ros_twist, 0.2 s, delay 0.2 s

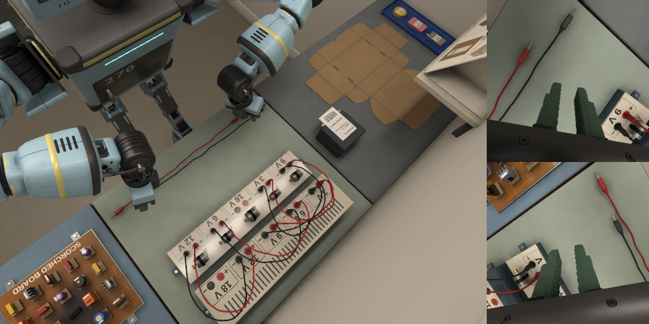R 442 -220 174, 11 -27 -96, -94 29 -19, 19. L 407 200 120, 10 28 -95, 91 37 21, 19. Base. Camera 721 -186 923, -24 30 -92, 66 74 7

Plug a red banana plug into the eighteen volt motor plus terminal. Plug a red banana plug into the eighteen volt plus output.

right_twist: {linear: {x: -0.109, y: -0.081, z: -0.121}, angular: {x: -0.56, y: 0.29, z: 0.35}}
right_gripper: {position: 0.019}
left_twist: {linear: {x: -0.076, y: -0.008, z: -0.061}, angular: {x: 0.53, y: 0.33, z: -0.35}}
left_gripper: {position: 0.019}
cmd_vel: {linear: {x: 0.000, y: 0.000}, angular: {z: 0.00}}
